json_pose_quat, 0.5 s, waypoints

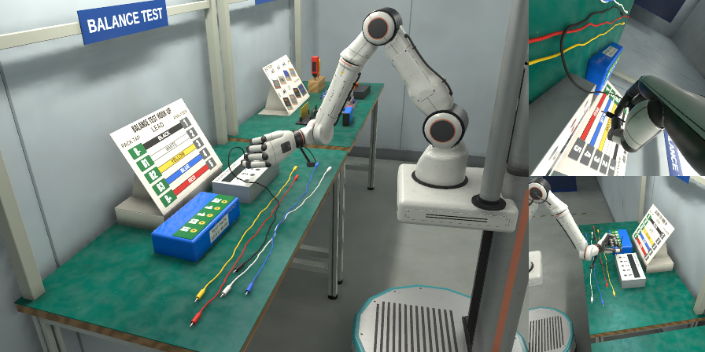R 718 20 151, 97 -6 -22, 7 100 3, 0, tips 25 53 154, 26 78 157, 9 64 89, -14 61 79, -32 59 72. Base. Camera 229 1411 756, 26 -87 -42, -96 -26 -5
{"arm": {"position": [0.718, 0.020, 0.151], "rotation": [0.626, 0.036, 0.779, -0.011], "gripper": 0.000, "thumb": [0.025, 0.053, 0.154], "index": [0.026, 0.078, 0.157], "middle": [0.009, 0.064, 0.089], "ring": [-0.014, 0.061, 0.079], "little": [-0.032, 0.059, 0.072]}, "base": [0.000, 0.000, 0.000]}

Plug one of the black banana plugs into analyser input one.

{"arm": {"position": [0.717, 0.019, 0.113], "rotation": [0.629, 0.041, 0.776, -0.007], "thumb": [0.027, 0.063, 0.150], "index": [0.028, 0.069, 0.152], "little": [-0.031, 0.059, 0.072]}}
